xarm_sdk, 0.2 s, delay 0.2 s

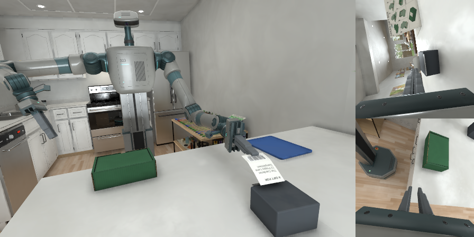R 459 -413 1109, 18 38 -91, 98 0 20, 20. L 911 279 1064, 98 -13 -16, -16 2 -99, 0. Base. Camera 1368 -119 1325, -93 30 -22, 32 95 -6
right.set_servo_cartesian([458.9, -412.8, 1109.3, 167.6, -21.9, 94.7])
right.set_gripper_position(132)
left.set_servo_cartesian([911.1, 279.3, 1063.8, -99.3, 0.0, -97.7])
left.set_gripper_position(1)
base.move(0.0, 0.0, 0.0)

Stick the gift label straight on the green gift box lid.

right.set_servo_cartesian([459.4, -412.4, 1109.4, 167.6, -21.9, 94.7])
left.set_servo_cartesian([819.5, 294.4, 1102.5, -98.9, 0.0, -97.4])
left.set_gripper_position(0)
base.move(0.1, 0.0, 0.0)
